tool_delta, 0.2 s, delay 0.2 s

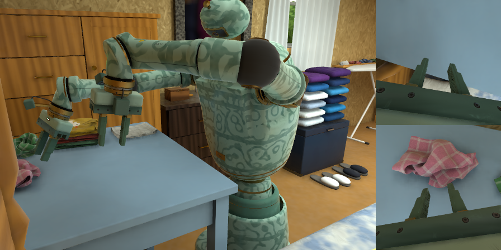R -436 323 763, -42 88 -24, -74 -18 65, 36. L -185 234 633, -19 98 -1, 85 18 50, 40. Base. Camera 1204, 0 30 95, 100 1 0

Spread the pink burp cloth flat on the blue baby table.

R501503501501498533503 L500500500 B500500500
